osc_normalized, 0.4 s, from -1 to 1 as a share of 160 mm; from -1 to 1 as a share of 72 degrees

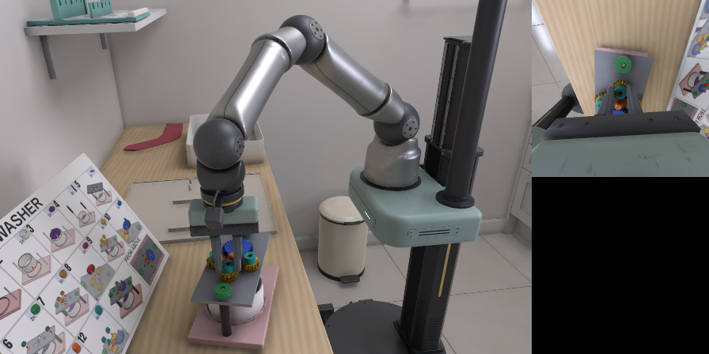R 501 406 933, 0 0 -100, 100 -5 0, 21. Base. Camera 489 995 1372, -9 -90 -42, -99 11 -3

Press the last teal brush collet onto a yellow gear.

[0.000, 0.000, -0.011, 0.000, 0.000, 0.000, 0.99, 0.000, 0.000, 0.000]
